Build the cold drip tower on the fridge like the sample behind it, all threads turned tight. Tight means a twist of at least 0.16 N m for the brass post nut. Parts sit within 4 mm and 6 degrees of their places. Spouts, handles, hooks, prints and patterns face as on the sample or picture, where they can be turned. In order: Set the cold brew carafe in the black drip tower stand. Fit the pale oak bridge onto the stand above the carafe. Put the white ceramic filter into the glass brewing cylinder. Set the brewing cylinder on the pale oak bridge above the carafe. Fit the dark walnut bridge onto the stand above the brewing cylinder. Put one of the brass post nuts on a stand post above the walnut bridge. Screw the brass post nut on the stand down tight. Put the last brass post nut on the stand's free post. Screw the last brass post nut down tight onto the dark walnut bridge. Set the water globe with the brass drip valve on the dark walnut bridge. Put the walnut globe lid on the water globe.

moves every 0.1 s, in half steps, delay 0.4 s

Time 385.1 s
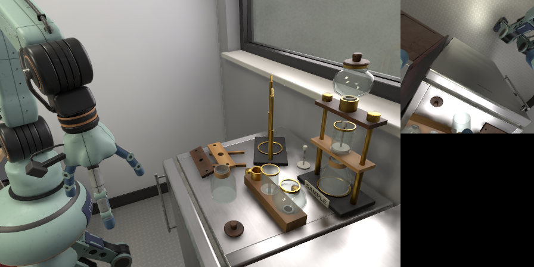C529 R447579348501600500465500594142t500418647i571541647m429541647e389489406

hold
R500494500
R502478500e500478500
R502460502e500456498
R506454501500500498500e499446496
R504462501e499450494
R498476500500500502500e501460494
R494492499e501480494
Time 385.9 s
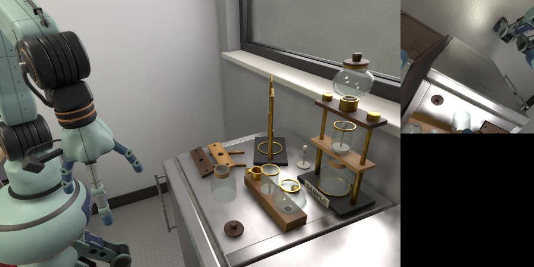C529 R447575347501600500465500594142t500418647i571541647m429541647e389487406

hold
hold
hold
hold
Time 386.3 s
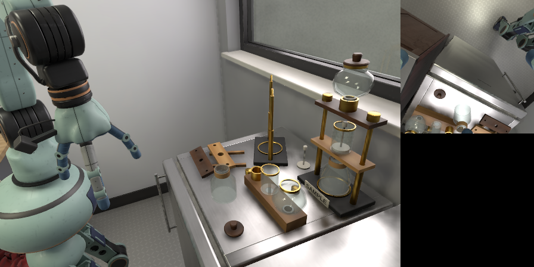C529 R448567348501600501465500594142t500418647i571541647m429541647e389476405

hold
B505496499
B512488497
B519480496
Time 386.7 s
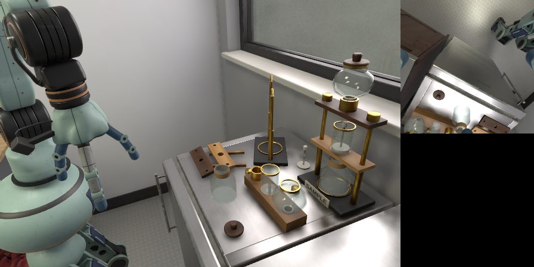C529 R447568347501600501465500594142t500418647i571541647m429541647e389476405

B525474495
B529470494
B530469493
B529471494
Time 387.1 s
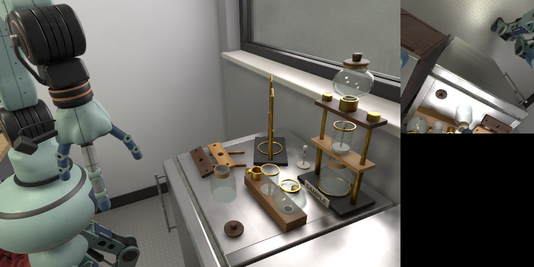C529 R450567346501600500466500594142t500418647i571541647m429541647e392476404

B525474494
B519480495
B513487497
hold
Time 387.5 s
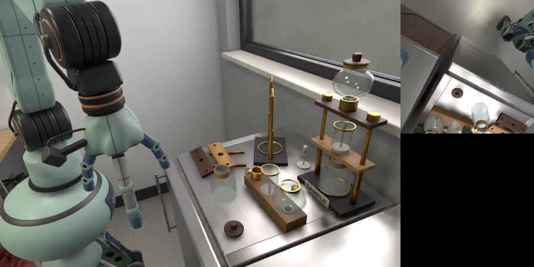C529 R466568336501600501467500595142t500418647i571541647m429541647e407476396

R496498503
hold
hold
hold
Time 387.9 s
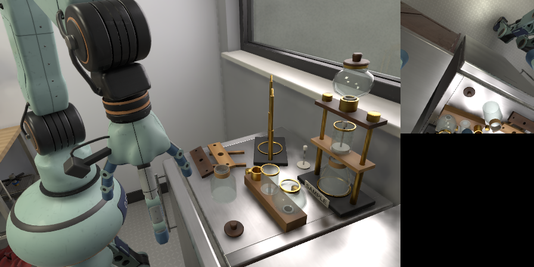C529 R475568330501600501468500595142t500418647i571541647m429541647e418476390

hold
hold
hold
hold
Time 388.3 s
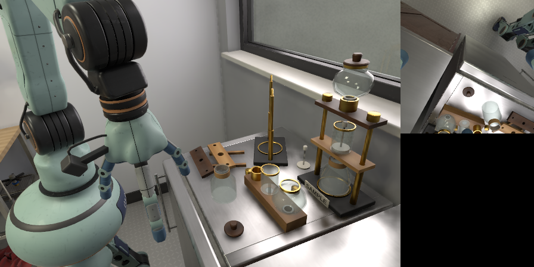C529 R474568330501600501468500595142t500418647i571541647m429541647e418476390

hold
R505504509500502500500t500512500i490494500m510494500
R509508521500506500500
R513510533500508500500t500511500i491495500m509495500
R516514540500508500500t500507499i491495499m509495499
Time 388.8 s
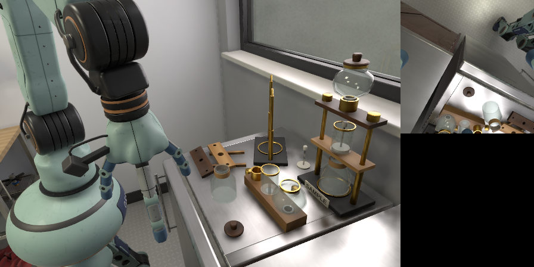C529 R474568330501600501468500595142t500418647i571541647m429541647e418476390

R519518550500512500500t500506500i491495500m509495500
R527522561500516500500t500505500i491495500m509495500
R530526568500518500500t500506500i490494500m510494500
R530528572500518500500t500507500i490494500m510494500
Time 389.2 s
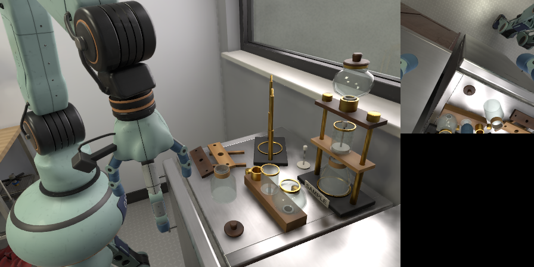C529 R476569334501600500472500596124t500430647i561535647m439535647e418476391

R531528574500518500500t500508500i490494500m510494500
R531528574502518498500t500508500i490494500m510494500
R531530574502518498500t500508500i491495500m509495500
R530530572502518500500t500508500i496498500m504498500
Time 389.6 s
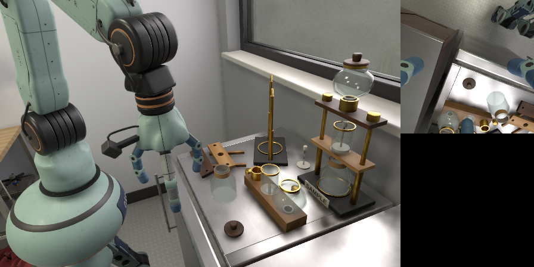C529 R481574347500600500483500599104t500437647i551529647m449529647e418475395

R531530574502520500500t500508500i496498500m504498500
R530530572500520500500t500503500i498499500m502499500
R530532572500518500500t500508499i487492497m513492497
R530532572502518498500t500505500i499499500m501499500
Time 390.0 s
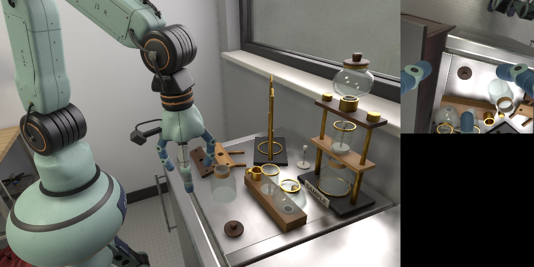C529 R488581364501600500497500600080t500447647i539522647m461522647e420476397

R531534574502520498500t500505500
R530534570502520500500t500502500
R530536570502520500500
R528538569500520498500t500501500i501501500m499501500
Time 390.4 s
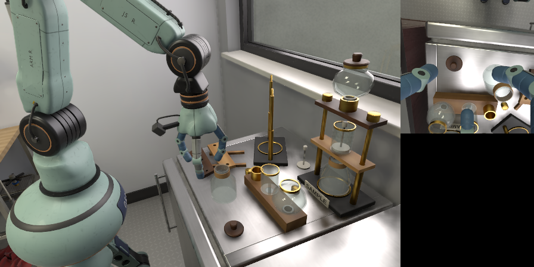C529 R494587380500600499512501599067t500454647i534520647m466520647e425477400

R525540565500518500500
R524538557502518500500
R518538544502516500500
R512534529502512498500
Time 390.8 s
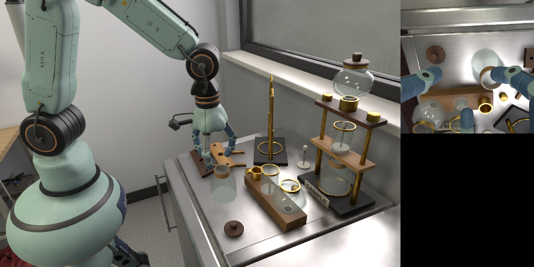C529 R501595396500600500527500596065t500459646i535520647m465520647e433480403

R506526515
R501518506500502500500
R500510502500502500500
hold
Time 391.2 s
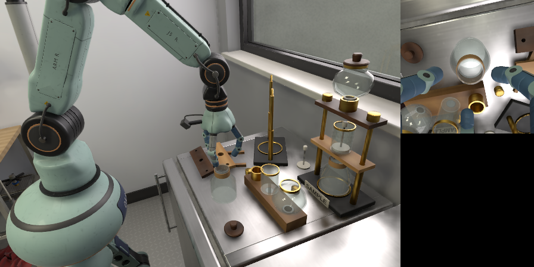C529 R506604409499600500540501592065t500459647i535520647m465520647e441484407

hold
hold
R497512494
R495524491
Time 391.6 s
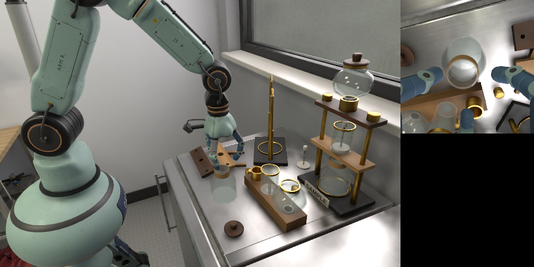C529 R507608411500600500543500590065t500459647i535520647m465520647e444486408

R493536491
R495540495t500505500i495497500m505497500
R497534496
R498524498t500505500
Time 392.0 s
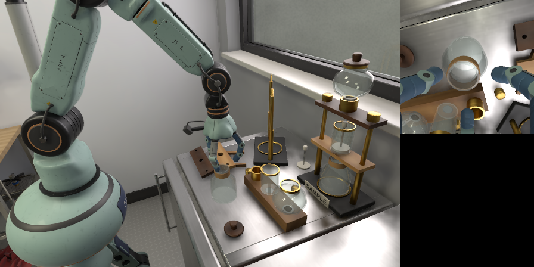C529 R506610410500600500543500590065t500459647i535520647m465520647e445486408

R500512500t500505500i495497500m505497500
Rt500505500i495497500m505497500
Rt500505500i495497500m505497500
Rt500505500i495497500m505497500
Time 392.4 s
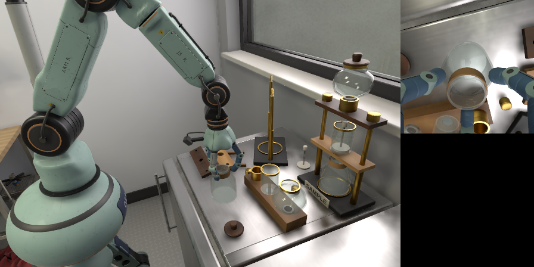C529 R505618409500600500543500590057t500464647i531518647m469518647e449489407

Rt500501500i498499499m502499499
Rt500507497i491495496m510495496
Rt500513495i483490492m517490492
Rt500517493i479488490m522488490
Rt500516494
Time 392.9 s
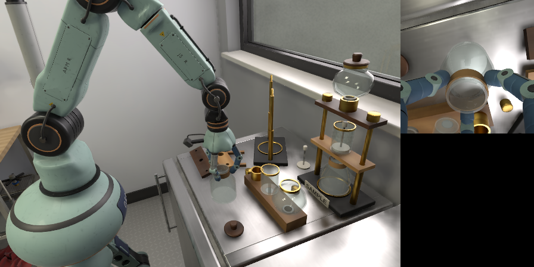C529 R505619409500600500543500590046t500469647i527515647m473516647e450489407

Rm520489491
R500498500
R500488502502502500500i480488491
R503478506500504500500
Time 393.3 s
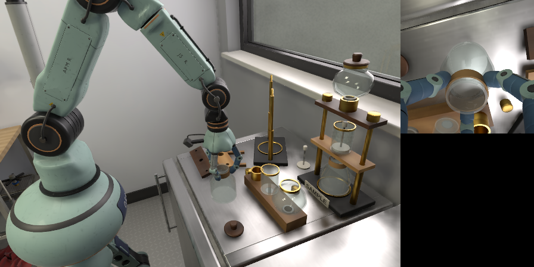C529 R505619409500600500543500590043t500470646i525515646m474515646e450490407

R510472527500510500500
R520470554500514500500
R527472577500514500500
R533478592500514500500
R536484596500512500500
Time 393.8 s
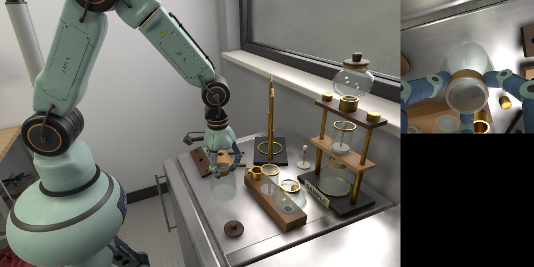C529 R506616410500600500545500589043t500470646i525515646m474514646e448488408

R538486598500512500500
R542486597500510500500
R547488592500508500500
R557490587500508500500
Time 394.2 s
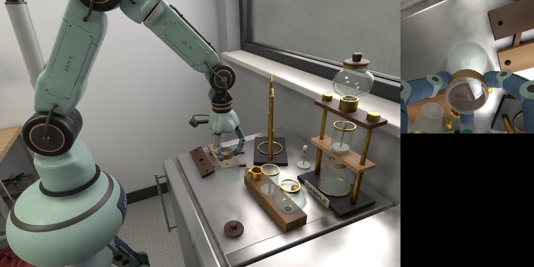C529 R511611425500600500554500584043t500470646i525515646m474514646e449489414

R566492580502508500500
R578494568502506498500
R588496554500506498500
R596500537500506500500
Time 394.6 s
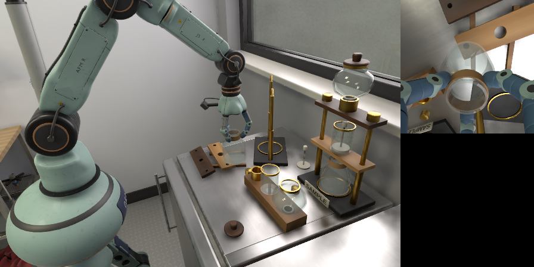C529 R520607447499600499560501580043t500470646i525515646m474514646e454495423

R599504526502504500500
R585510516502504498500
R568514511502504498500
R543516506
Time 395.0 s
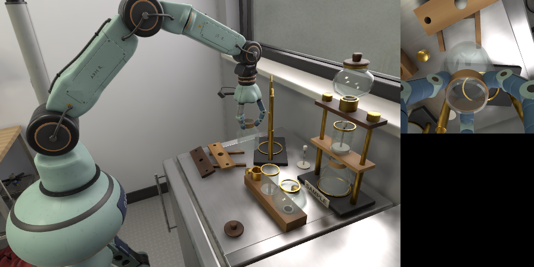C529 R537606462499600499564502577043t500470646i525515646m474514646e465508431

R521518503500502498500
R506512501
hold
hold
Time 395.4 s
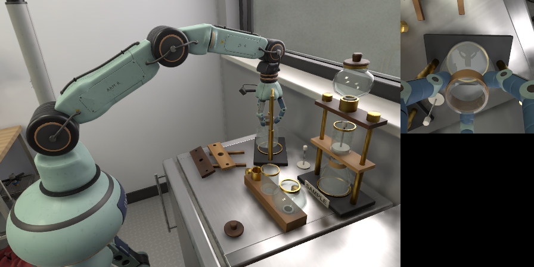C529 R555608467498600499567502575043t500470646i525515646m474514646e477530435

R500498500500500498500
hold
Ri481487491m521490491
R500500500
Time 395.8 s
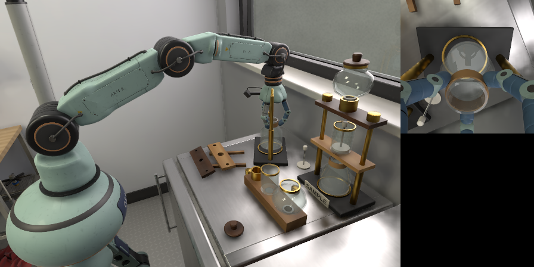C529 R558611467499600499567501574043t500470646i525515646m474514646e479535435

R495504497
R493506493502500500500
R493508493
R493512495
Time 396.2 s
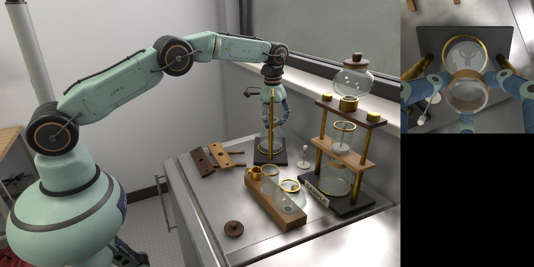C529 R558611467500600499567501574043t500470646i525515646m474514646e479535435

R495512497
R500510498
R500506500
hold
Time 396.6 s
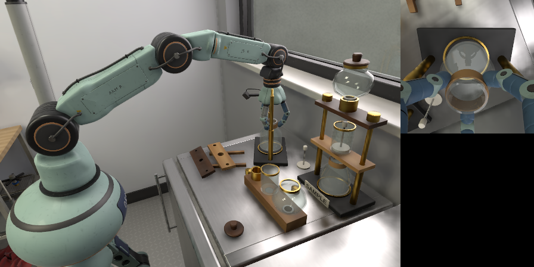C529 R556613466500600500567500574043t500470646i526514646m475515646e478532434

hold
Rt500508497i490494496m511494496
Rt500501500i499500500m501500500
Rt500498500i502501500m498501500
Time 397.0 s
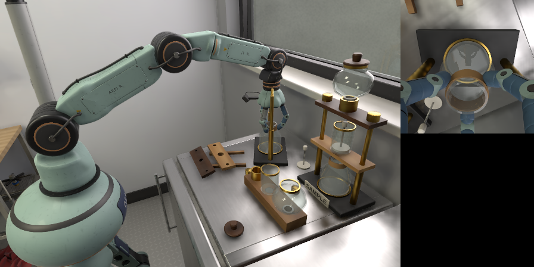C529 R556614466500600500567500574044t500470646i526515646m474515646e478532434

Rt500496500i503502500m497502500
Rt500494500i506503500m494503500
Rt500493500i506503500m494504500
Rt500496500i504502500m496502500
Rt500499500
hold
R500498500
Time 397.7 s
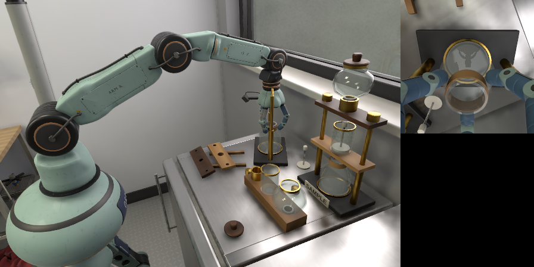C529 R556615466500600500567500574054t500465646i530517646m470517646e478532434

hold
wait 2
R500488500
R500472500
R498456500500498500500
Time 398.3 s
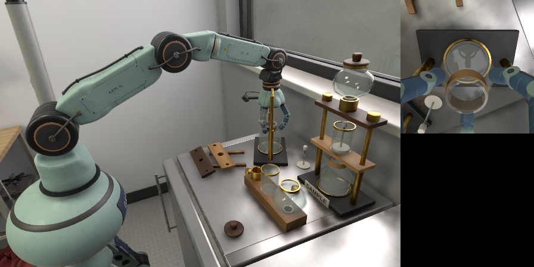C529 R556614466500600500567500574059t500462646i533518646m467519646e478532434

R490446499500494500500t500493500i506504500m494503500
R462452501500484498500t500485500i513508500m487508500
R430468504500476498500m488507500
R410494507500476500500
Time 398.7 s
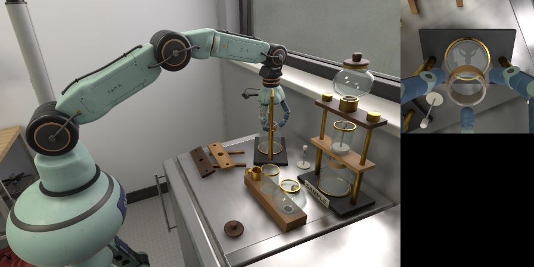C529 R556610466500600500567500574059t500462646i533518646m467519646e477531434

R402516506502478500500
R402532506502480502500
R406538505500480502500
R406546505500480500500
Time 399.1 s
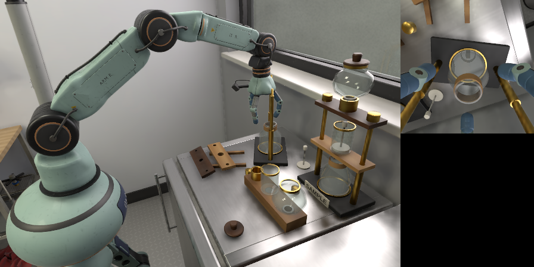C529 R545602466502600500557499582085t500449646i544525646m457525647e470517433

R410550505500482500500
R418558504500482502500
R428564504500480502500
R448564503500482500500
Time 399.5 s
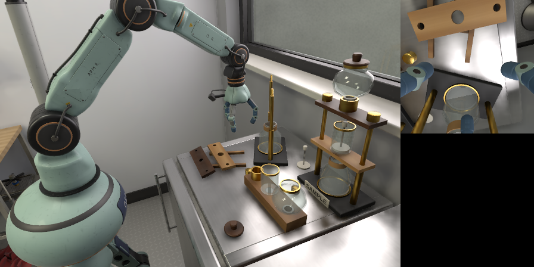C529 R524609467502600501543498590088t500448646i545526646m455526646e458502432

R466558501500486500500
R482546501500492500500
R496528501500496500500
R500514500
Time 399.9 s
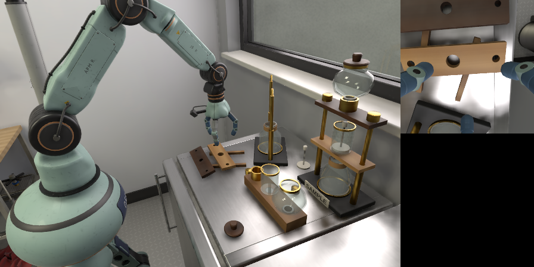C529 R507622468502600501530498595089t500448646i545526646m455526646e453499434

hold
R500500500
hold
R502500498
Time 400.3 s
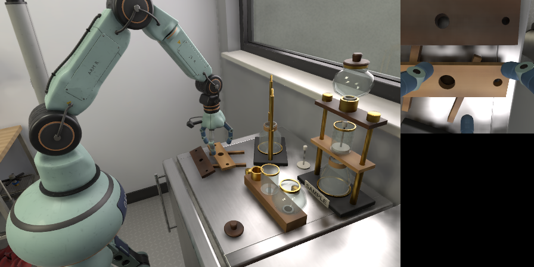C529 R503631468502600501524498597089t500448646i545526646m455526646e455502437

R502502488
R503504475500500502500
R507506461498502502500
R507510451498502502500
R506520459
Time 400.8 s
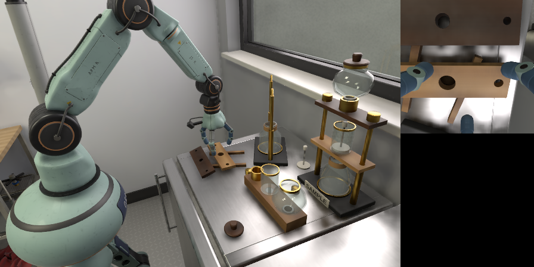C529 R504631467502600501524498597089t500448646i545526646m455526646e456502437

R504526471498500502500t500506500i494497500m505497500
R502526488t500512500i489494500m511494500
R501520496t500512500
R500510500t500502500i498499500m502499500
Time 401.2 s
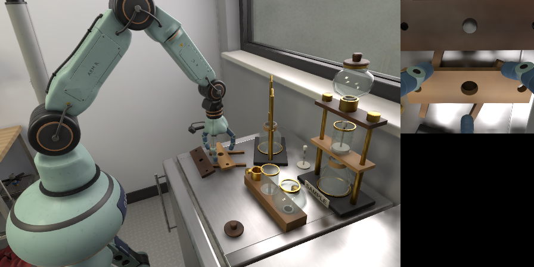C529 R505633459501600501525499597089t500448646i545526646m455526646e457502434

Rt500502500i496498500m506496499
Rt500504499i494498499m509494498
Ri493498499
Rt500507499i491497498m511493498
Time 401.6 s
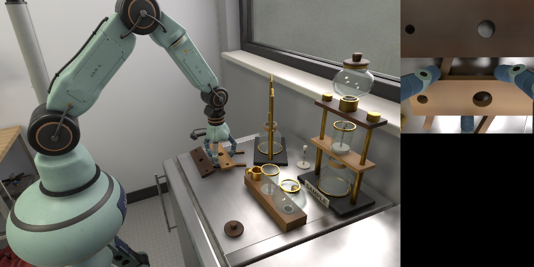C529 R505638456500600500525500597072t500457646i538521646m461523647e461505433

Ri492498499
hold
Ri493500499
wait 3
Ri493502499
hold
hold
R500488500i494497499m511494499
R500472500
R500452500500502500500
R502434500
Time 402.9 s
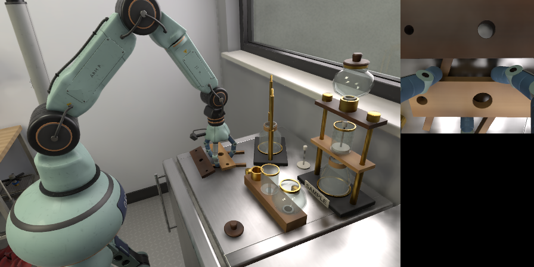C529 R505638456500600500525500597069t500458646i535520646m460523646e461505433

R502416500500502500500
R504404499500504500500i493501499
R510398499500506500500
R516398500500506500500
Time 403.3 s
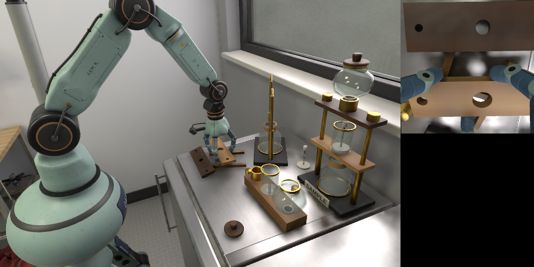C529 R505630456500600500526500597068t500459646i535518646m461523647e458502432

R526404500500508502500
R541406502500510502500
R551410505498512500500
R556414508498514500500i493501499m510492498
